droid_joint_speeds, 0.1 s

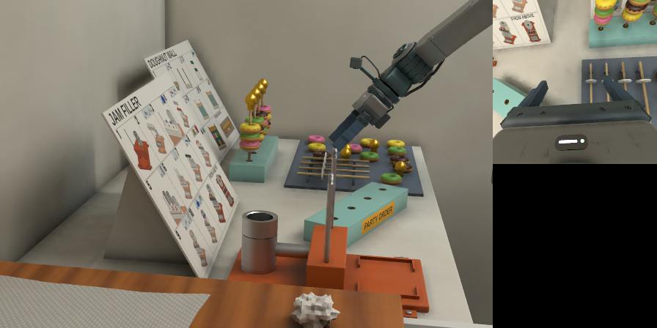R joints -60 44 -72 130 118 36 94, 580 12 115, 67 -2 -74, -14 -98 -10, 110. Torso joints 521. Base. Camera 923 1522 485, -9 -96 -27, -100 9 2

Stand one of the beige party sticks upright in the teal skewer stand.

[-0.25, 0.06, -0.09, 0.41, 0.80, -0.11, -0.71, 0.00, -0.012, 0.000, 0.000, 0.00]
